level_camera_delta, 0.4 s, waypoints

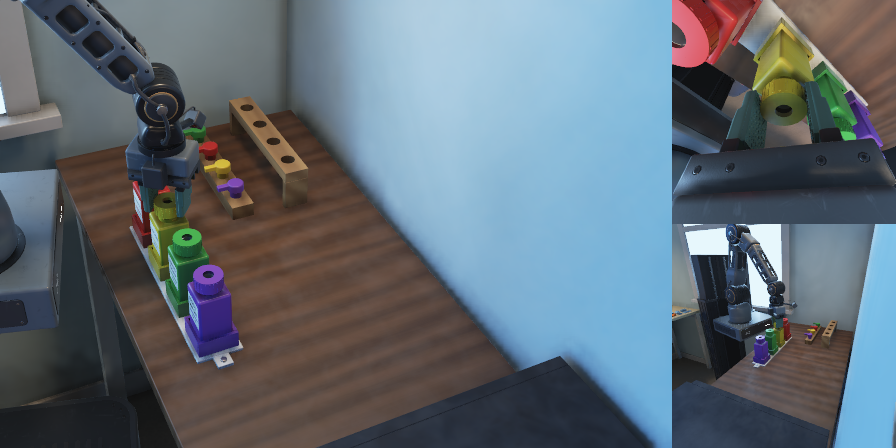R -221 832 1099, 0 100 0, 98 0 -19, 41. Base. Camera 1728, 3 62 79, 100 -5 0

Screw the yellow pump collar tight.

R501501500500599500495 B500500500
